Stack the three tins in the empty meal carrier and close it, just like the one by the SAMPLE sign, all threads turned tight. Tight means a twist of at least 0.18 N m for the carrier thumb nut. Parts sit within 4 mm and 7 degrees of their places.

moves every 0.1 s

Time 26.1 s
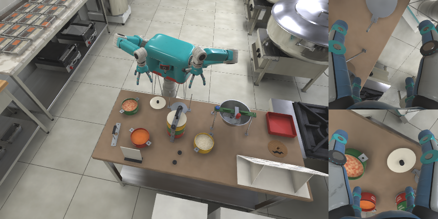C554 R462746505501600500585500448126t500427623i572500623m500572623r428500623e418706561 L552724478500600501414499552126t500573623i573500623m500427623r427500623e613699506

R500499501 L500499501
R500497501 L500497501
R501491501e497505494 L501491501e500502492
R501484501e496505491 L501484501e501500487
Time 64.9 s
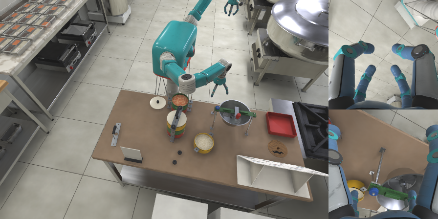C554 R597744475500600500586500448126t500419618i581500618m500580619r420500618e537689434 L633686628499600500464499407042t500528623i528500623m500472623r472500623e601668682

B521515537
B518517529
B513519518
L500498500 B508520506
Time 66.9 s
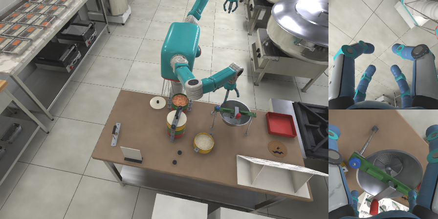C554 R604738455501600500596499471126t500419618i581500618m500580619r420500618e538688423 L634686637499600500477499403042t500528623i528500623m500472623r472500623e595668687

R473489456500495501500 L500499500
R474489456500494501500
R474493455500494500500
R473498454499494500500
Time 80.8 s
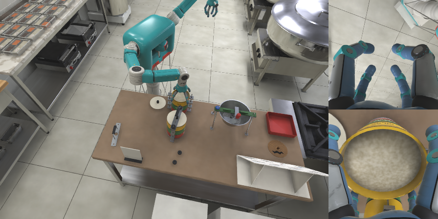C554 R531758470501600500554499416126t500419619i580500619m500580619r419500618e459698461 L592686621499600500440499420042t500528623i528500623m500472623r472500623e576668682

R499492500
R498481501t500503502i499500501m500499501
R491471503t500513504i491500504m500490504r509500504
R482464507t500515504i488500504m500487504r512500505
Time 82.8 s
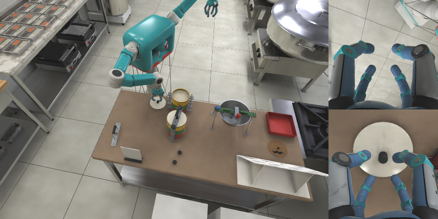C554 R488782485500600500555500416047t500467623i528500623m500528623r471500623e426702459 L592686621499600500440499420042t500528623i528500623m500472623r472500623e576668682

Rt500505498i488500496m500489496r512500496
R499499500t500504500i499500500m500499500r501500500
Rt500508498i492500497m500492497r508500497
R500503499t500514496i485500494m500485494r516500494
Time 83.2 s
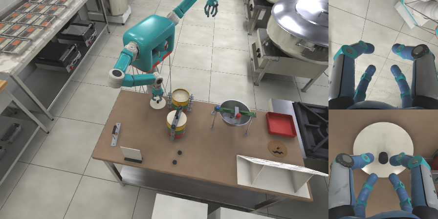C554 R488783485500600500555500416037t500473622i522500622m500523622r477500622e426702459 L592686621499600500440499420042t500528623i528500623m500472623r472500623e576668682

R500510499t500501500i501500500m500501500r499500500
R499514499t500497502i509500503m500509503r492500503
R499515500
R500514501
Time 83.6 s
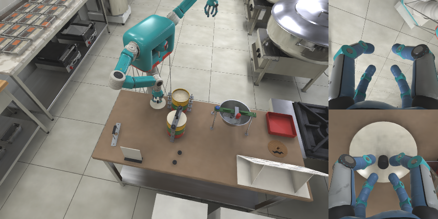C554 R488788484500600500554500416036t500474623i524500622m500524622r477500622e427706458 L592686621499600500440499420042t500528623i528500623m500472623r472500623e576668682

R500512500r497500501
R499508500
R499503501
R499500501
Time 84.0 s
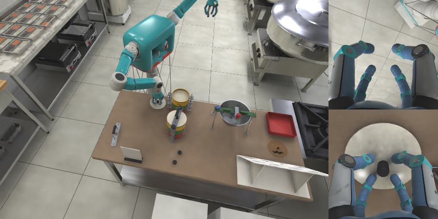C554 R488793484500600500555500416040t500473623i526500623m500527623r474500623e428708458 L592686621499600500440499420042t500528623i528500623m500472623r472500623e576668682

Rt500501500r501500500
Rt500505500i496500500m500495500r505500500
hold
Rt500505500i495500500r506500500
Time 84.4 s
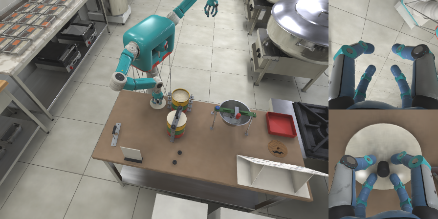C554 R488793484500600500555500416033t500477623i524500623m500524623r477500623e428708458 L592686621499600500440499420042t500528623i528500623m500472623r472500623e576668682

Rt500505500i495500500m500495500r506500500
Rt500505500i495500500m500495500r506500500
Rt500505500i495500500m500495500r506500500
Rt500505500i495500500m500495500r506500500
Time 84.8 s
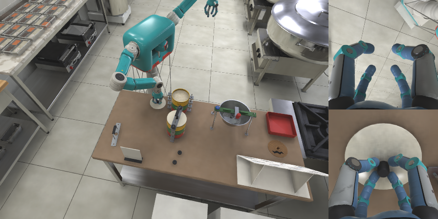C554 R488793484500600500555500416022t500483623i519500623m500519623r483500624e428708458 L592686621499600500440499420042t500528623i528500623m500472623r472500623e576668682

Rt500505500i495500500m500495500r506500500
Rt500503500i495500500m500495500
Rt500501499i499500499m500499499r503500498
Rt500508496i490500495m500489495r513500493
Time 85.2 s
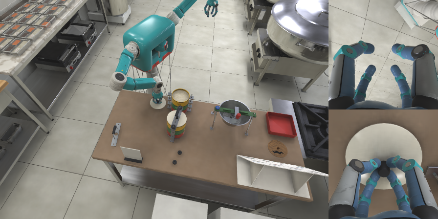C554 R488792484500600500555500416017t500485624i516500624m500516624r486500624e428708458 L592686621499600500440499420042t500528623i528500623m500472623r472500623e576668682

Rt500514492i481500489m500481489r521500487
Rt500517490i476500485m500476485r525500484
hold
R500492500t500511494i484500491m500484491r518500490
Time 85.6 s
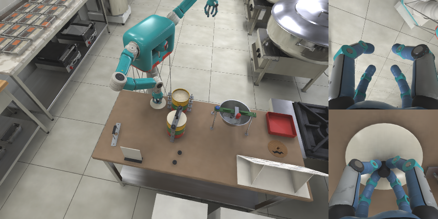C554 R488793484500600500555500416014t500487623i515500622m500514623r487500623e428708458 L592686621499600500440499420042t500528623i528500623m500472623r472500623e576668682

R500481500
R500469500
R500458500
R500451501t500513493i482500490m500482490r520500488
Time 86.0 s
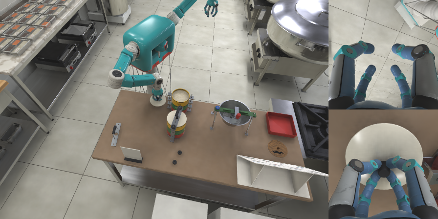C554 R488781484500600500555500416014t500487623i515500623m500514623r487500623e425702459 L592686621499600500440499420042t500528623i528500623m500472623r472500623e576668682

R501449500t500514492i479500488m500480488r522500486
R501449500t500516491i477500486m500478486r524500484
R502448500e494477507
R503448499
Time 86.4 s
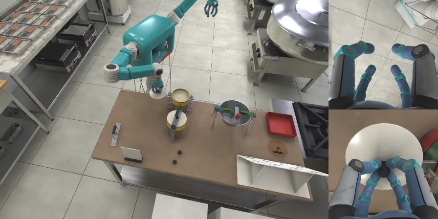C554 R489758484500600500555500416014t500487623i515500622m500514622r487500623e421692462 L592686621499600500440500420042t500528623i528500623m500472623r472500623e576668682

R504447498
R512453496
R524462492
R535476489
